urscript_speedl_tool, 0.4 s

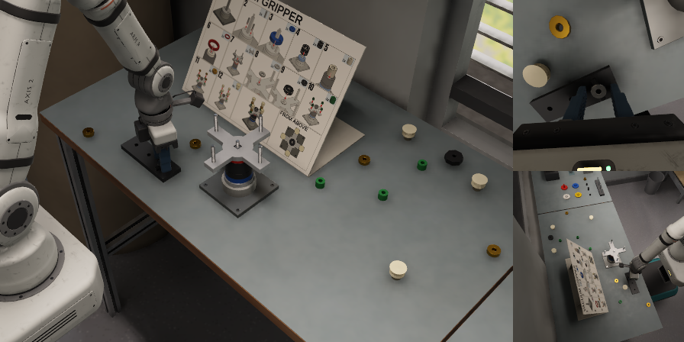R -206 1037 1063, 0 100 -1, 41 -1 -91, 36. Base. Camera 1068, 0 71 70, 100 0 0

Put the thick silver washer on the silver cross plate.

speedl(in_tool([0.000, 0.000, 0.000, 0.00, 0.00, 0.00]), a=5)
rq_move(224)
set_base([0.000, 0.000, 0.000])
